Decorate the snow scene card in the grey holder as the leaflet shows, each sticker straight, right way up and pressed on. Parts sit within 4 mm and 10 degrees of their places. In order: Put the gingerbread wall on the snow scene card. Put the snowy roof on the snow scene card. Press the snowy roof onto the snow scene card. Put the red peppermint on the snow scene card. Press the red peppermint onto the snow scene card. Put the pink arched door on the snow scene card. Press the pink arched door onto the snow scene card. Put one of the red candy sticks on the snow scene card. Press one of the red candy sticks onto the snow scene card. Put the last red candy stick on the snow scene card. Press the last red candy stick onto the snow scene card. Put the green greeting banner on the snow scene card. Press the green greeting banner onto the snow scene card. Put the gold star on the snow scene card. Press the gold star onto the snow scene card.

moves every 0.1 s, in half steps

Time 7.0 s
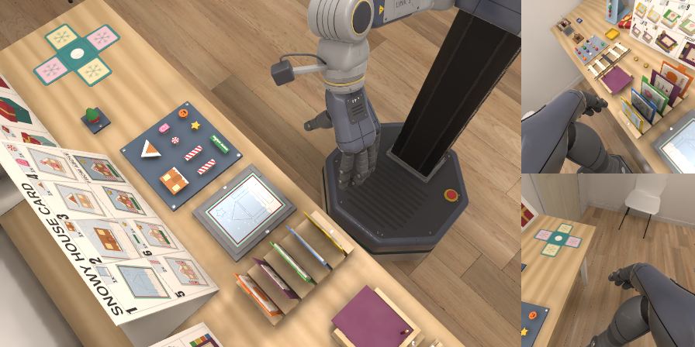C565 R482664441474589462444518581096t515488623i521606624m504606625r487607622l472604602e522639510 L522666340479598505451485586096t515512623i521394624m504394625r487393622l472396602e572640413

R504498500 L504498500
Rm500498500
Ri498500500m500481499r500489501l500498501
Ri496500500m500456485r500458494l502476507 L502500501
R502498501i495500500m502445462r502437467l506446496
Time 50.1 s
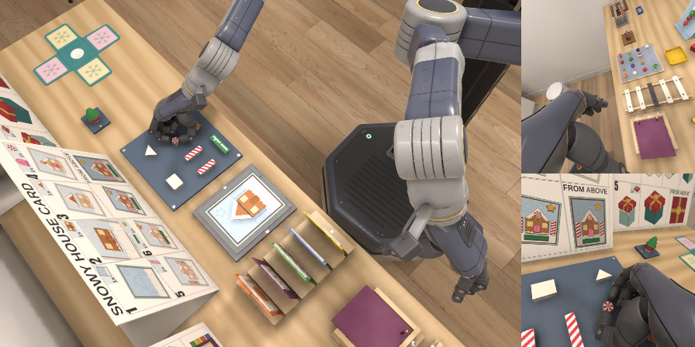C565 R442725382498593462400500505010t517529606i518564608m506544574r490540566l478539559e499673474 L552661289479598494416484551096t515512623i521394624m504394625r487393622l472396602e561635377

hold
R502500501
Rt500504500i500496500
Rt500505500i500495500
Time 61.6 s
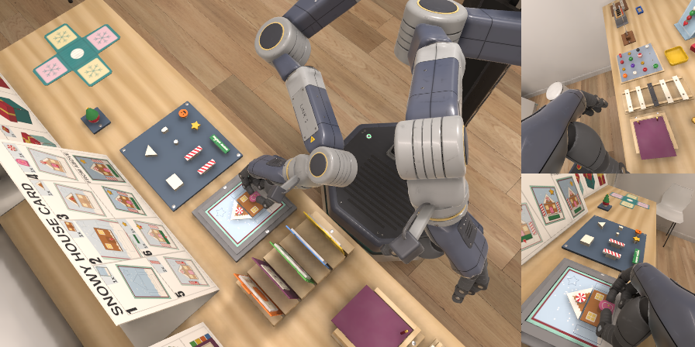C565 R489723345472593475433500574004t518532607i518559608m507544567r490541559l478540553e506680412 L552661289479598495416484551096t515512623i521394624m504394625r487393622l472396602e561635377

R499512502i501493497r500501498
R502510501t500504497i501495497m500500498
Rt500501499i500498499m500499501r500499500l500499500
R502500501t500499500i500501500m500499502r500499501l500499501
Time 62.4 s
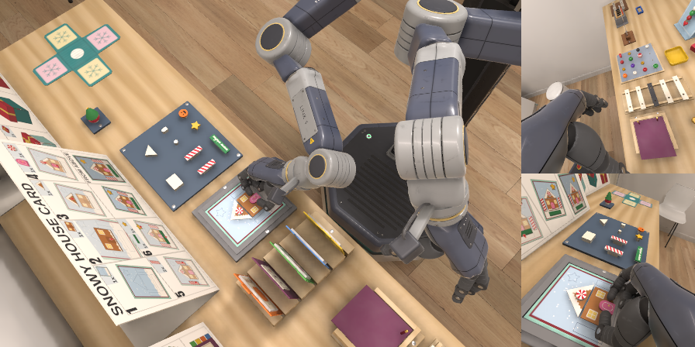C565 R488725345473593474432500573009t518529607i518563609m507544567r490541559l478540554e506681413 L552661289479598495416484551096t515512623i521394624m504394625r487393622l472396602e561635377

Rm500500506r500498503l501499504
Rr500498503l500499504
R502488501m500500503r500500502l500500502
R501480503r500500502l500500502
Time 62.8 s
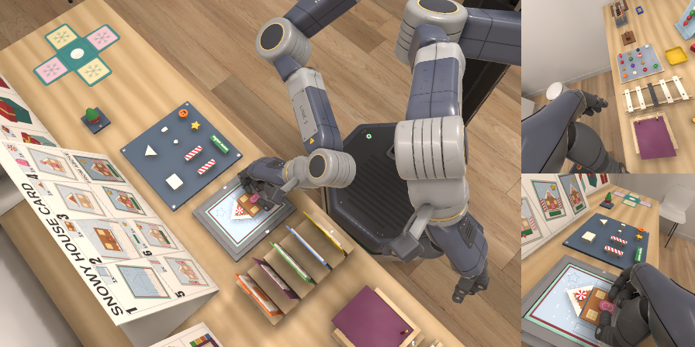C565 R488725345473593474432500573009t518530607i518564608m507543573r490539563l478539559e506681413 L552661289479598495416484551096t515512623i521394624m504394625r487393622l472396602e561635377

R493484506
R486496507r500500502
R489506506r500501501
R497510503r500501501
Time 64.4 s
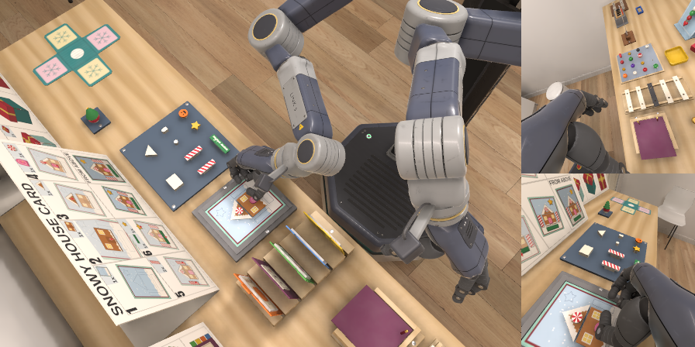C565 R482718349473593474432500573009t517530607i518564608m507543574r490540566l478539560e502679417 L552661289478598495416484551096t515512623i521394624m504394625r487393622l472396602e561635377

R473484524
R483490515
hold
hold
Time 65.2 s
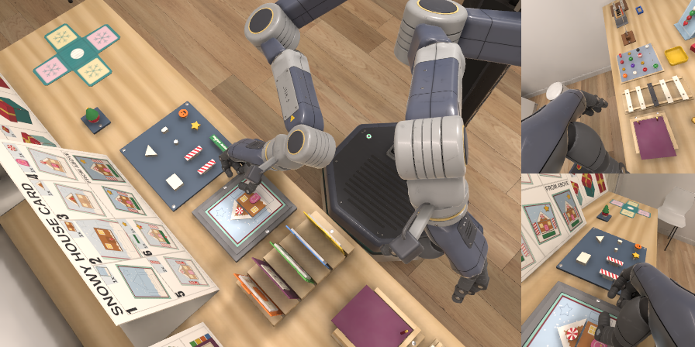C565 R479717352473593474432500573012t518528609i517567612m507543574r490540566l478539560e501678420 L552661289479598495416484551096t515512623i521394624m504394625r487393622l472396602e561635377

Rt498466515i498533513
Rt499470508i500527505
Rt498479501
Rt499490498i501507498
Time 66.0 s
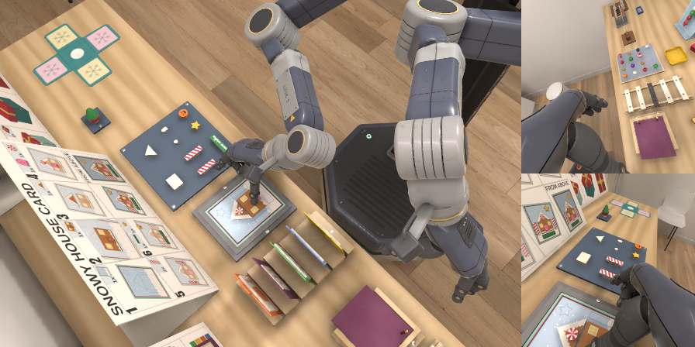C565 R479717352473593474432500573069t516488623i515602625m507543574r490540566l478539560e501678420 L552661289479598495416484551096t515512623i521394624m504394625r487393622l472396602e561635377

R498492504498484499500t499510501i499494500
R494484509494470500500t499517501i499489500e479492547
R490480515491466501500t500516501i500491500
R486480518491466501500t500514500
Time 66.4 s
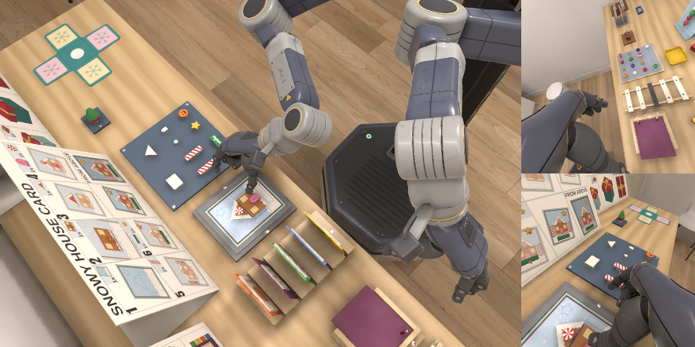C565 R477714353479591465418503557047t515505624i515590626m507543574r490540566l478539560e497677429 L552661289479598495416484551096t515512623i521394624m504394625r487393622l472396602e561635377

R484484517493466501500t500514500i500492499
R485488516493464501500t500514500i500490500
R485490516492464499500t500511500i500489500
R487492516492466499500t500502500i500488500e497494572
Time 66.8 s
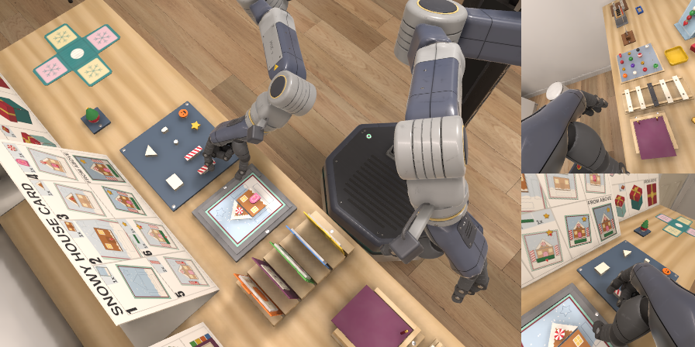C565 R474711356488589457407505536028t515519624i515581626m507543574r490540566l478539560e495678444 L552661289479598495416484551096t515512623i521394624m504394625r487393622l472396602e561635377

R487492516491466501500t500501500i500495500
R485494516491466501500t500501500i500495500
R485496516491466501500t500503500
R485496516493464501500t500502500i500495499
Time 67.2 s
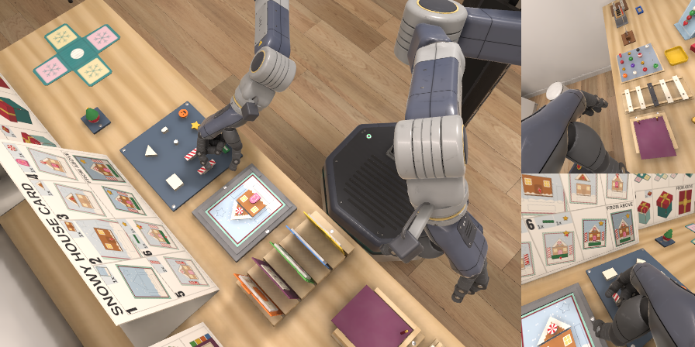C565 R471710359502586449400507507022t515521624i515573626m507543574r490540566l478539560e497677460 L552661290479598495416484551096t515512623i521394624m504394625r487393622l472396602e561635377

R485498516493464501500t501506499i501491498m500500498r500500498l501500498e508486559
R485500516492466499500t500501500i500499500m499500500r499500500l501500500
R485502516492466499500r500500501
R483502515491466501500m500500501r500500501l500500501
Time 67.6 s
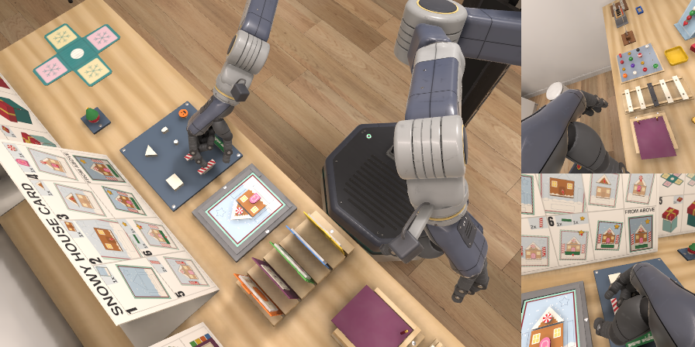C565 R468711362514583447402507484019t515523624i515570625m506543574r490540566l479539559e499674472 L552661290479598495416484551096t515512623i521394624m504394625r487393622l472396602e561635377

R485502516491466501500i500502500
R485504516491466501500t500499500e497464529
R485508516493464501500e492462520
R483510515493464501500e494474510
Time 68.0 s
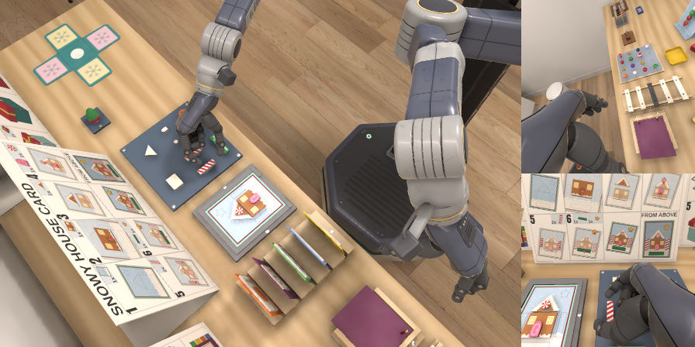C565 R464713366530580448411504455021t515522624i515572625m506543574r490540566l479539560e499668479 L552661290479598494416484551096t515512623i521394624m504394625r487393622l472396602e561635377

R484510513491466501500
R487510510491468501500
R493512508494470500500
R496512505494476500500
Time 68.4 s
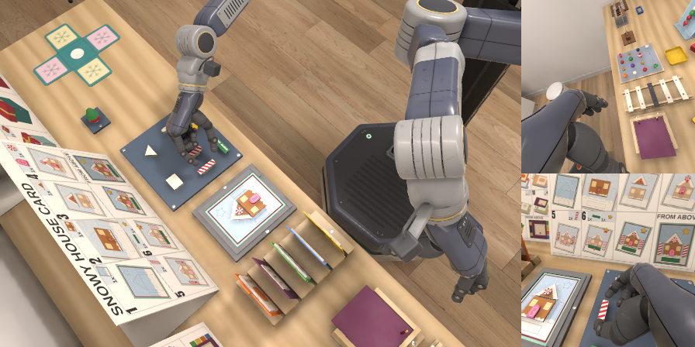C565 R461715368540577451422502438021t515522624i515572625m506543574r490540566l479539560e500671478 L552661290479598494416484551096t515512623i521394624m504394625r487393622l472396602e561635377

R501508503496486500500
hold
hold
hold
R502510490
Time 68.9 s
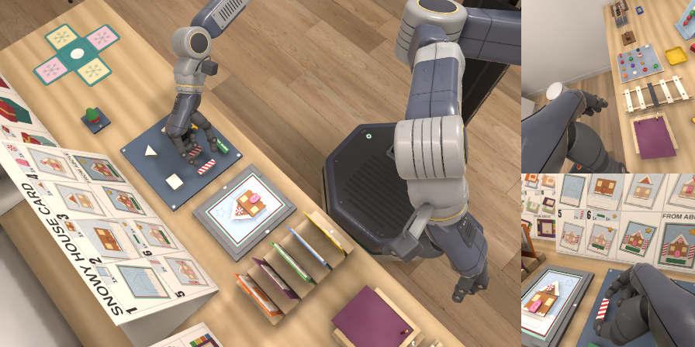C565 R461716368543576452426500433021t515522624i515572625m506543574r490540566l479539560e501674476 L552661290479598494416484551096t515512623i521394624m504394625r487393622l472396602e561635377

R501518481501502503500
R502520484e493502484
R503516493
R502510501500500500500
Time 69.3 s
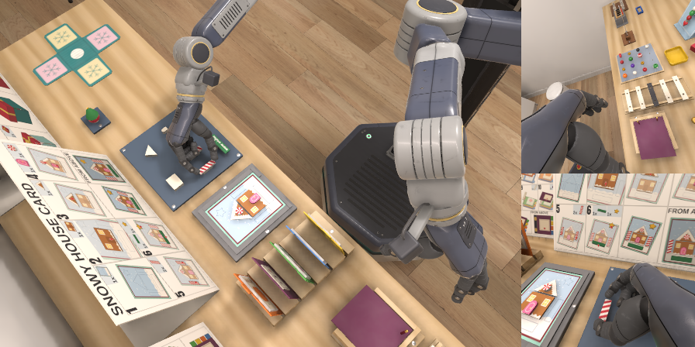C565 R461720365543577452425500433021t515522624i515572625m506543574r490540566l479539560e500674474 L552661289479598495416484551096t515512623i521394624m504394625r487393622l472396602e561635377

R504504502
R502500501
Rt500504500i500497500
Rt500505500i500496500
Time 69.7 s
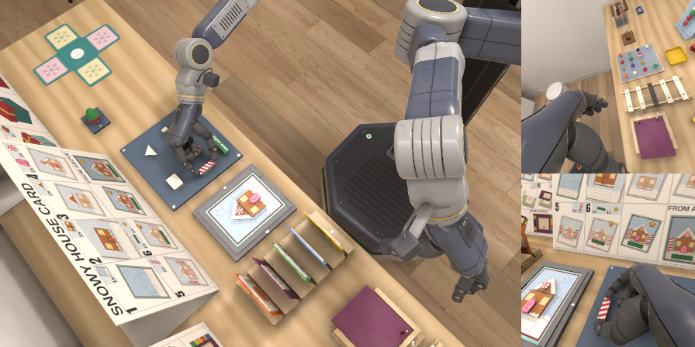C565 R461721366543577452425500433020t515522624i515572625m506543574r490540566l479539560e500675474 L552661290479598494416484551096t515512623i521394624m504394625r487393622l472396602e561635377

Ri500496500
Rt500504500i500496500
Rt499504500i499496500
Rt499504500i499495500
Rt500501500i500498500
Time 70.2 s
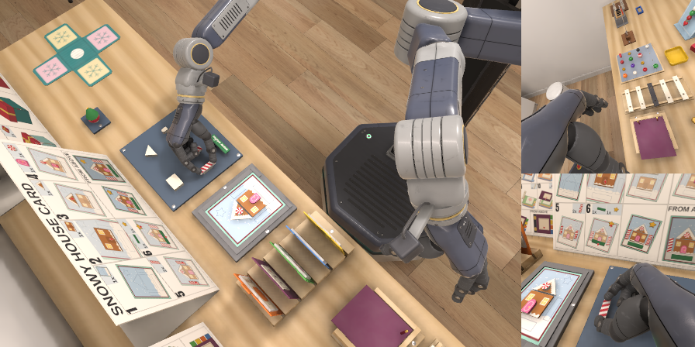C565 R461721366543577452425500433014t515526625i515568626m506543574r490540566l479539560e500675474 L552661290479598494416484551096t515512623i521394624m504394625r487393622l472396602e561635377

Rt500506498i501494498m500500499r500500499l500500499
Rt501510497i502490497m500500497r500500497l500500497
Rt500512497i501488497l501500497
Rt500508498i501492498m500500497r500500497
R504494500t500510498i501491498m500500497r500500497l501501497
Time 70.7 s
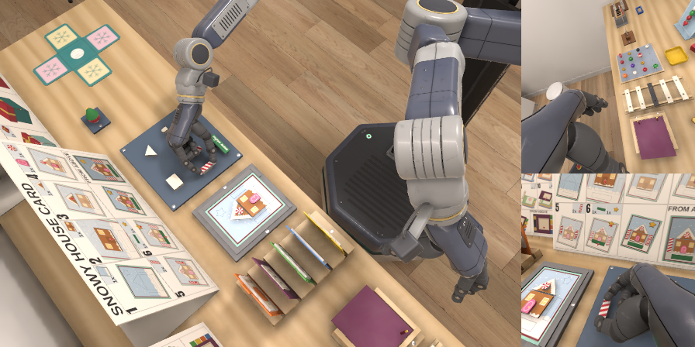C565 R461721366543577452425500433014t516526624i515567626m507543571r490540563l479539557e500675474 L552661290479598494416484551096t515512623i521394624m504394625r487393622l472396602e561635377

R505488498i501490497m500500497
R513482488t500507498i500493498m500500497r500500497
R529480477t500505499i500495499m500500497r500501497l500500498
R553480455m500501498r500501498l500501499e484480487
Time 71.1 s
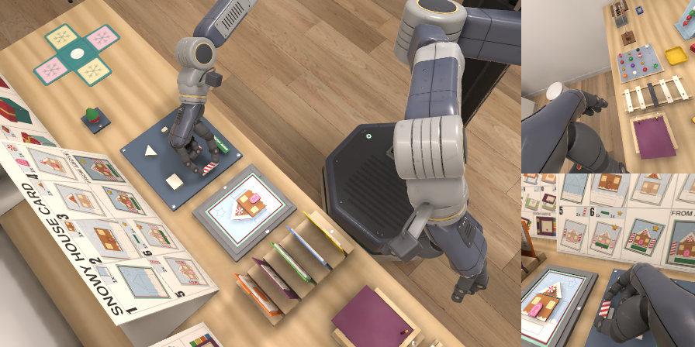C565 R463718363543577452425500434015t515526624i515567625m507544567r490540560l479540554e499673474 L552661290479598494416484551096t515512623i521394624m504394625r487393622l472396602e561635377

R574482435r500502499e476472475
R581488427e473474465
R581496427e475484455
R575502433e482496449
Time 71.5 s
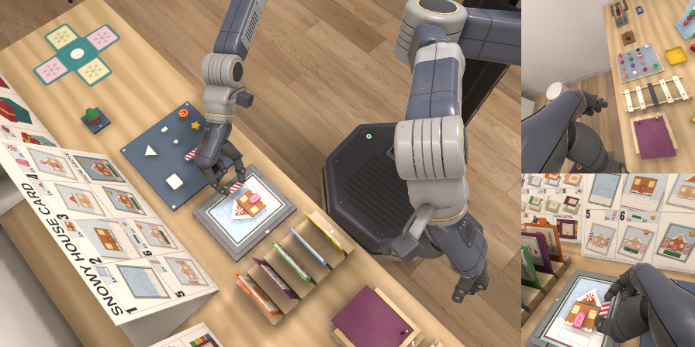C565 R477716350543577453425500433015t515526624i515567626m507544566r490542559l479541553e494668467 L552661289479598495416484551096t515512623i521394624m504394625r487393622l472396602e561635377

R568508439
R556512452
R542516465
R522510483
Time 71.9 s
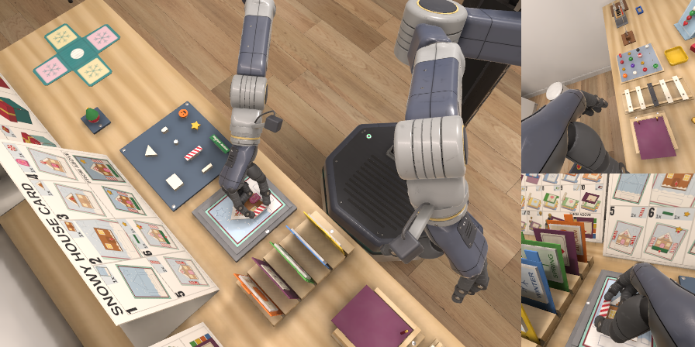C565 R491719337543577453425500433015t515526624i515567626m507544566r490542559l479541553e493672458 L552661289479598494416484551096t515512623i521394624m504394625r487393622l472396602e561635377

R509502495
hold
hold
R504506502
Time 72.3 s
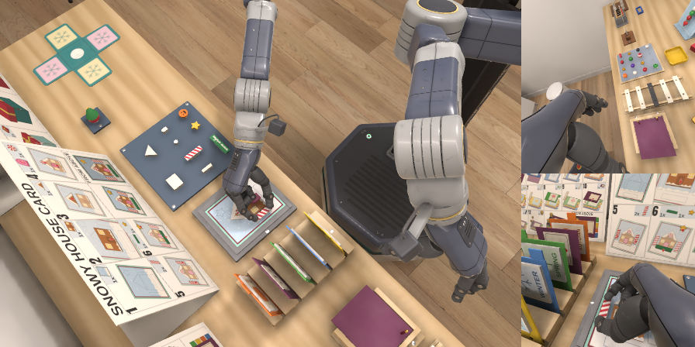C565 R492719337543577452425500433015t515526624i515567626m507544566r490542559l479541553e494673457 L552661290479598494416484551096t515512623i521394624m504394625r487393622l472396602e561635377

R504512502
R504512502
R502508501m500500501r499500501
R502504501t500503499i501497499m500500502r499500502l500500502
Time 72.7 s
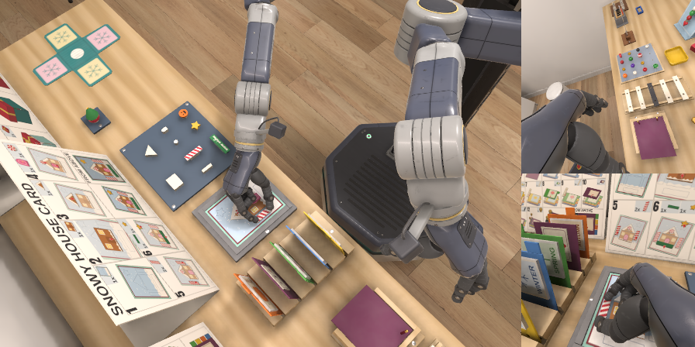C565 R492722337543577452425500433015t515526624i515567626m507544566r490542559l479541554e494674457 L552661289479598494416484551096t515512623i521394624m504394625r487393622l472396602e561635377

Rt500500499i500500499m500499505l500500503
Rt500498500i500502500m500501505r500497504l501498505
Rt500497500i500503500r500498504l501498503
Rm499500502r500499504l500499503
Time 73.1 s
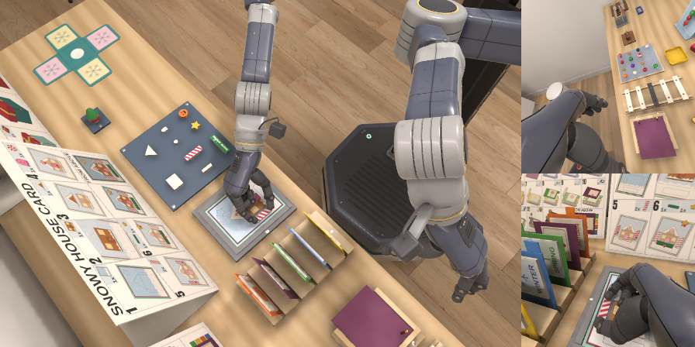C565 R492722337543577452425500433018t515524624i515570625m507545571r490540564l479539558e494674457 L552661289479598494416484551096t515512623i521394624m504394625r487393622l472396602e561635377

Rt500499500i500501500m499500502r500500502e495492496
R503490499r500500502l500500501
R499484497m500500502
R484486485
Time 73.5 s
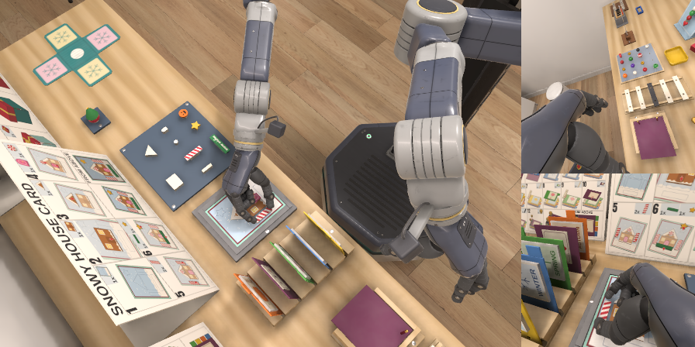C565 R492721337543577452425500433019t515523624i515571625m506544573r490540566l478539560e494673457 L552661289479598494416484551096t515512623i521394624m504394625r487393622l472396602e561635377

R470494473m500499501
R479502478
R495508491
R503512499
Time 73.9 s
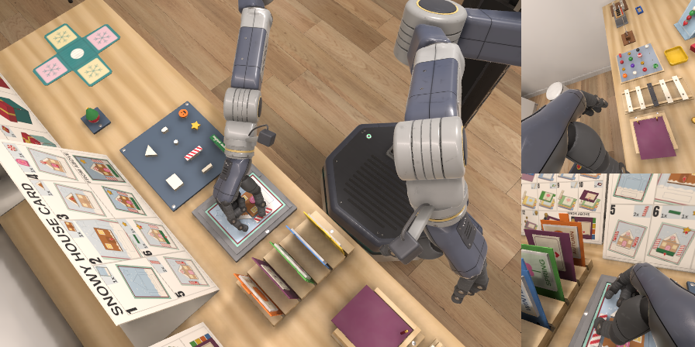C565 R488721332543577453425500433018t515523624i515571625m506543574r490540566l479539560e492671452 L552661289479598495416484551096t515512623i521394624m504394625r487393622l472396602e561635377

R504512502
hold
R502506501
Rt498499501
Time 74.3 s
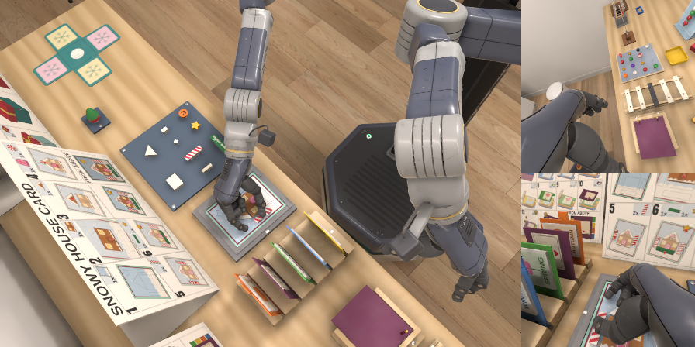C565 R487722333543577452425500433018t517524624i515571625m506543574r490540566l479539560e493672452 L552661290479598494416484551096t515512623i521394624m504394625r487393622l472396602e561635377

Rt497499501
Rt496499500
R504500500
R504492500t495499500
R502484501e494488500
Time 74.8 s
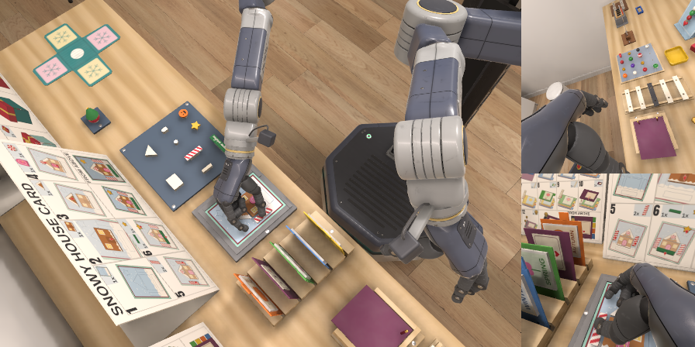C565 R488721332543577453425501433019t514523624i515571625m506543574r490540566l479539560e492672452 L552661289479598495416484551096t515512623i521394624m504394625r487393622l472396602e561635377

R500476504t498497500i500501500
R493472517t501499500
R481472531t502499500
R464474550
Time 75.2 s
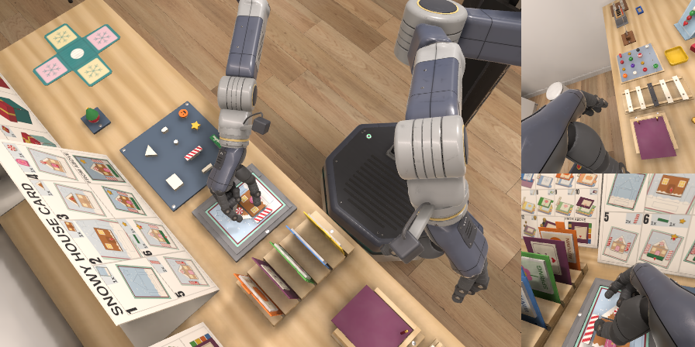C565 R484716337543577452425500434021t514521624i515571625m506543574r490540566l479539560e491668456 L552661289479598494416484551096t515512623i521394624m504394625r487393622l472396602e561635377

R453474563e505484552
R448478570e511490554
R450486570e516502550
R450492570e519510544
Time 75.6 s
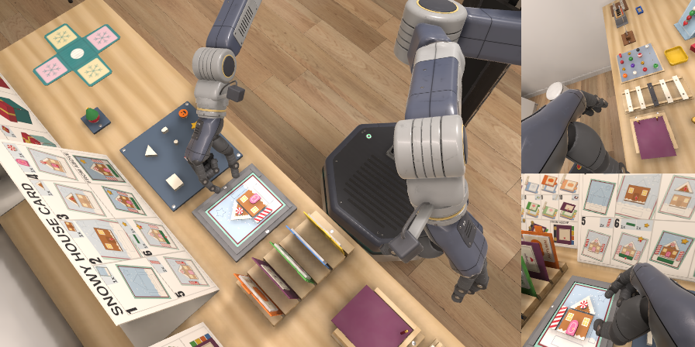C565 R474712351542577452425500434021t515521625i515571625m506543574r490540566l479539560e494667468 L552661290479598495416484551096t515512623i521394624m504394625r487393622l472396602e561635377

R448494570e521514539
R450498570e521516532
R450502570e521516528
R452508565e518516520
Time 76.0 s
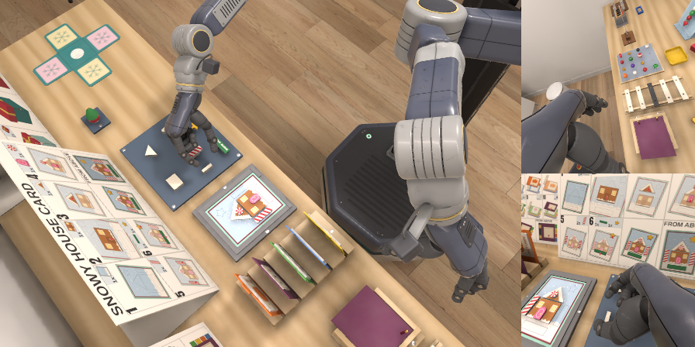C565 R460712368543577452425500434021t515521625i515571625m506543574r490540566l479539560e499670476 L552661290479598495416484551096t515512623i521394624m504394625r487393622l472396602e561635377

R457512558e514516512
R466516547e511514505
R478516534e508512501
R490510520e503508499
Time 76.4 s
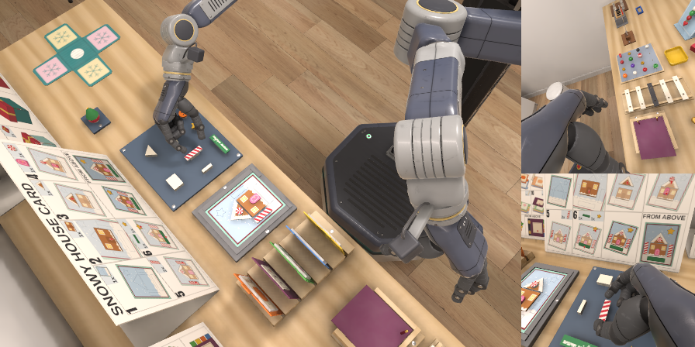C565 R453716377543577452425500433021t515521625i515571625m506543574r490540566l479539560e501673478 L552661289479598494416484551096t515512623i521394624m504394625r487393622l472396602e561635377

R498502506e499502497
Re497498497
hold
R503500499
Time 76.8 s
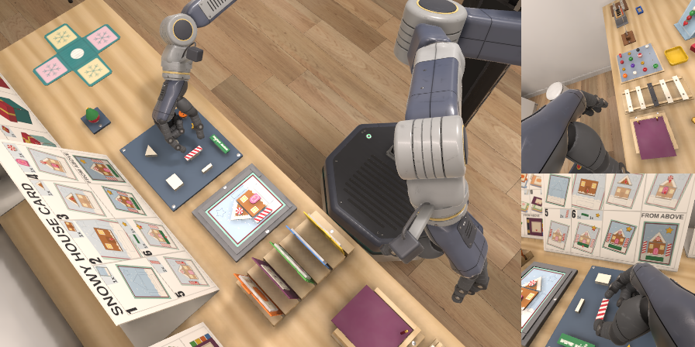C565 R453716377543577452425500433021t515521625i515571625m506543574r490540566l479539560e501673479 L552661289479598494416484551096t515512623i521394624m504394625r487393622l472396602e561635377

R502508490
R503518482498498499500
R502520484
R503516493
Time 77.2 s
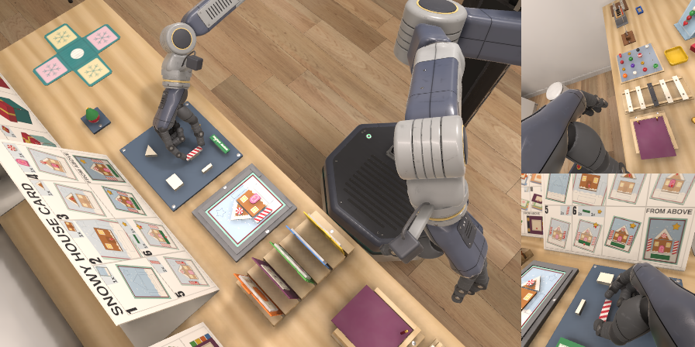C565 R453720374544576452426500433021t515521625i515571625m506543574r490540566l479539560e501675475 L552661289479598495416484551096t515512623i521394624m504394625r487393622l472396602e561635377

R503510499
hold
R502500501
Rt500505500i499497500
